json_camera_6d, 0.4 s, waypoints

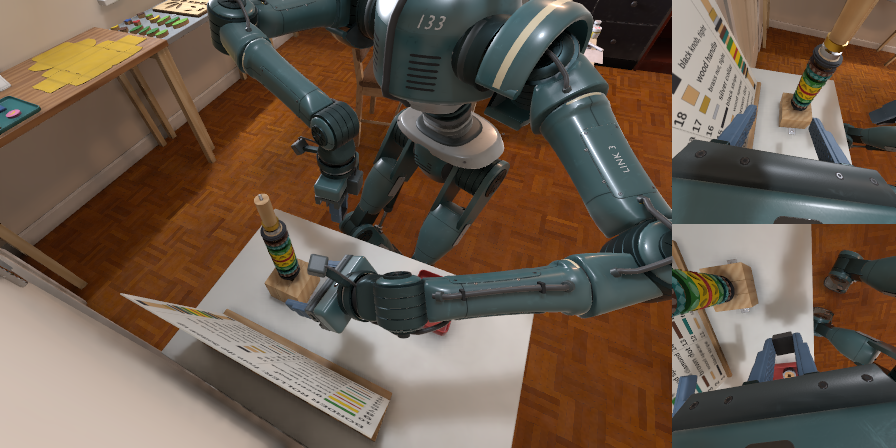R 7 -28 681, 4 61 79, 37 -75 55, 25. L -48 108 566, -61 6 79, 56 -68 48, 74. Base. Camera 728, -8 -61 -79
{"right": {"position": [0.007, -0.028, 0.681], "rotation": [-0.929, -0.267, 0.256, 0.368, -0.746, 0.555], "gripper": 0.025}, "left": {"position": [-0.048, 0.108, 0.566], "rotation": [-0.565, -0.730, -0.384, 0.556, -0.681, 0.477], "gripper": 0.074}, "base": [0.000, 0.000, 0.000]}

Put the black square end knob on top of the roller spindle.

{"right": {"position": [-0.089, -0.110, 0.594], "rotation": [-0.987, -0.126, 0.104, 0.163, -0.798, 0.580], "gripper": 0.016}, "left": {"position": [-0.048, 0.107, 0.566], "rotation": [-0.566, -0.730, -0.383, 0.556, -0.681, 0.477], "gripper": 0.074}, "base": [0.000, 0.000, 0.000]}
